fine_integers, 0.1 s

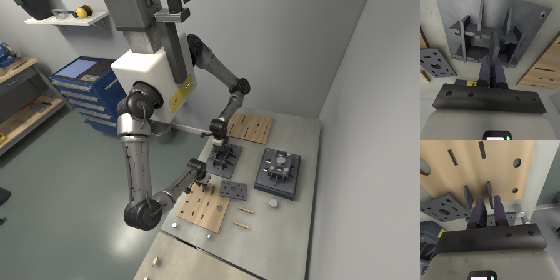R 213 -216 71, 0 0 -100, -100 1 0, 18. L 239 22 119, 0 0 -100, 1 100 0, 6. Base. Camera 556 -600 1022, -34 55 -76, 91 38 -13
21348,-21571,7110,-22056,22335,-1,1751,23937,2159,11874,156,31403,30,580,0,0,0

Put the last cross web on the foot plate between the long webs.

21409,-21478,6061,-22071,22323,-8,1751,24024,2209,11275,164,31400,27,0,1,1,1
